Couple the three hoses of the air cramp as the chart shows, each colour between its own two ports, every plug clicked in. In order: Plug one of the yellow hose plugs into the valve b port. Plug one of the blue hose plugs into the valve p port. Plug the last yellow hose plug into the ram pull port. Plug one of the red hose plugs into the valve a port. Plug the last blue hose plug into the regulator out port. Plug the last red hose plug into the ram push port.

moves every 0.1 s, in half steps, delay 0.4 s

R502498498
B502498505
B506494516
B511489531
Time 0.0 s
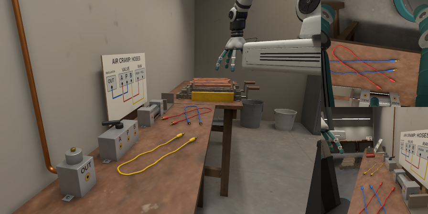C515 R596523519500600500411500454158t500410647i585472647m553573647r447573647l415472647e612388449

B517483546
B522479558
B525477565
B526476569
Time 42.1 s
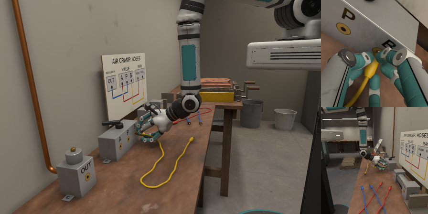C515 R477581451421556525545526585021t500486647i514496647m509512647r484522647l474491647e533444436

Rt500507496i490503493m496493495r504494497l507504496
Rt500508496i489503493m496492495r502493498l507505497
Ri488504493m495490494r502492497l508505496
Rt500509495i487504492m494489493r503490495l509506495
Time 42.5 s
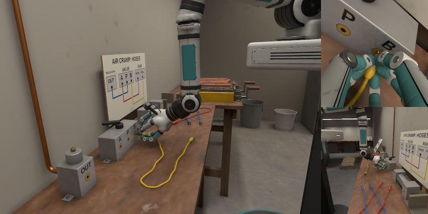C515 R477580452421555525545526585010t500489645i510497645m505508644r490516643l481492644e533444436

Rt500510494i486504491m494488492r504489494l510506494
Rt500511493i485505489m493487490r504488493l511507493
Rt500512493i484505489m493486490l512507493
Ri483506488m493485489r505487493l513508492
Rt500513492i482506487m492484488r505486492l514508491
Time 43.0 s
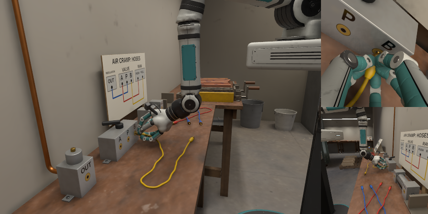C515 R477580451421555525545526585010t500489645i510497645m505508644r490516644l481492644e533444436

Ri481506486r506485492l515509491
Rt501514491i480507485m491483487r506484491l516509490
R500502502t501515491i479507484m491482486r506483490
R493502505t501516490i477507483m490481485r507482489l517510489
R489502507t501516489i477508481m490480483r507481488l518511487
R485502506t501517489i476508481m490479483l519511487
R483500508498498496500t501517488i475508479m490478481r508480486l520512486
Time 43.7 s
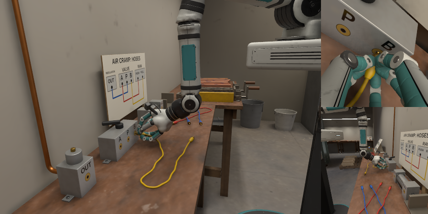C515 R477580452421555525545526585009t500490645i509497644m504508643r491516643l482493644e533444436

R480500512497494494500t501518488m489477481r509479486l521512486
R482502514498490498500t500519486i475508479m486479480r513480484l524509483
R485506510501490506500t500520486i474508478m486478480r514479483l525510483
R487508508503496510500i473508478m486477479r514478483l525511482
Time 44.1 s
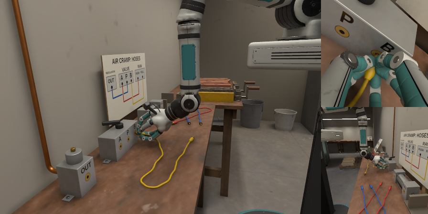C515 R476580452421556524545525586008t500490645i509498644m504508643r491516643l482493644e534443437

R489512505503504512500t500520485i473507477m487476478r513478482l523513482
R488512503503512510500i473507476m486475477r513477481l523514481
R486510500501516506500t500521484i472508475m486474476l523515481
R486508500498516498500t500521484i471508474m485474475r514476480l523515481
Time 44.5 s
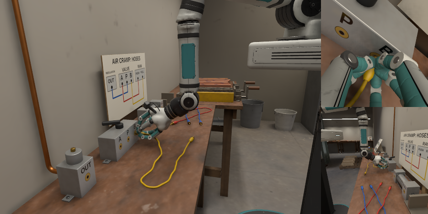C515 R476580453419555520539526588007t500492644i507499643m502509643r493515642l485490642e534443440

R486504500497514492500t500522484i471508473m485473474r514475479l523515480
R486502502496510485500t500522483i470508472m484472472r514474477l524515479
R485500504494504483500
R487500506494494485500t500523482i469508470m484471470r515472475l526515477
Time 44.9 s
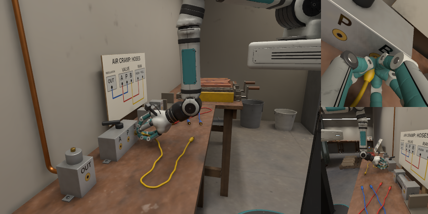C515 R475580452418550529546527584007t500493643i507500643m502509643r493515642l487490641e533447435

R489500509493488489500i468508470m484470469r516472474l526516476
R491502511497486496500t500523481i468508469m484470468r517471473l525517476
R493504511500486502500t500524480i467508468m483469467l526518475
R489506509503492508500i467508467r518471472l527518474
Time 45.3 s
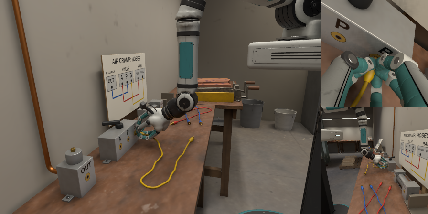C515 R475579452425560528550524583006t500493642i507500642m501510643r493515643l489490641e534441435

R487508508503502512500t500525479i467508466m483468466r519471471l527519473
R487508506501508510500i466508466m483468465r519470470
R487508505502508504500
R492508503
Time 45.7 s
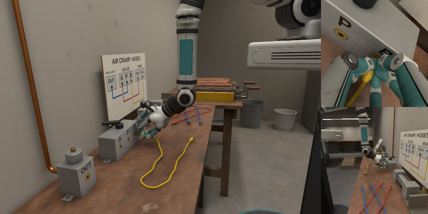C515 R475579452422559521542525587006t500494642i506501642m500509642r492515642l489489641e534441439

R498508502l527519473
R504508502500502500500
R506506501i466508465
R506506501
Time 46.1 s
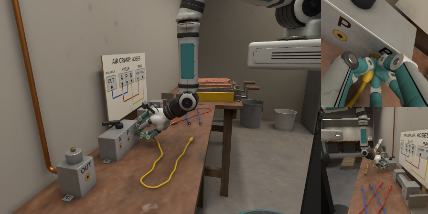C515 R475579452421556524545526586006t500494642i506501642m501509642r492515642l489489641e534443437

Rl527519472
hold
hold
R504502500t500522482i470507470m484471470r517472474l525515476
